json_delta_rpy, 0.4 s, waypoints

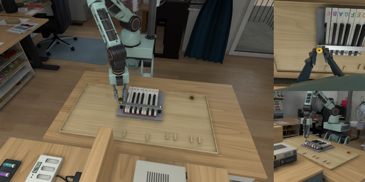R 500 23 105, 0 -1 -100, -30 96 0, 25. Base. Camera 1160 209 779, -73 -10 -68, -15 99 0

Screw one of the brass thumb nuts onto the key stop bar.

{"arm": {"position": {"x": -1.0, "y": 1.2, "z": -4.7}, "rotation": {"roll": 0.1, "pitch": -0.4, "yaw": -0.6}, "grip": 0.00}, "base": {"forward": 0.0, "left": 0.3, "turn_left": 0.0}}
